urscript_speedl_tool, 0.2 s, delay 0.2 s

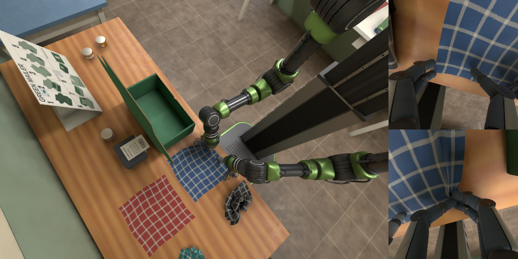R 175 920 232, 0 100 0, -38 0 93, 0, tips 0 -3 139, 12 6 143, -12 8 144. L 271 911 115, 0 100 0, -79 0 62, 65, tips 0 42 145, 12 -41 146, -12 -40 146. Base. Camera 934, 11 94 32, 99 -12 0

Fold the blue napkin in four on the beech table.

speedl(in_tool([0.000, 0.000, 0.000, 0.00, 0.00, 0.00]), a=5) # right
rq_move(255) # right
set_thumb([0.000, 0.000, 0.000]) # right
set_index([0.000, 0.000, 0.000]) # right
set_middle([0.000, 0.000, 0.000]) # right
speedl(in_tool([-0.002, -0.002, 0.007, 0.00, 0.00, 0.00]), a=5) # left
rq_move(122) # left
set_thumb([0.000, 0.000, 0.000]) # left
set_index([0.000, 0.000, 0.000]) # left
set_middle([0.000, 0.000, 0.000]) # left
set_base([0.000, 0.000, 0.00])
